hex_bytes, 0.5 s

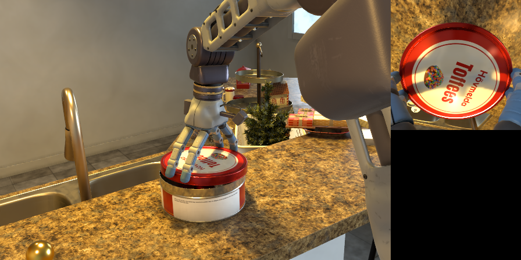R -3 391 857, -10 100 -1, -55 -6 -83, 126, tips 18 -96 131, 18 97 132, -18 96 133, -18 -96 133. Camera 477, -2 34 94, 100 5 0

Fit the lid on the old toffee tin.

7FD84283C82A80C804000800800800800800800800800800800800800
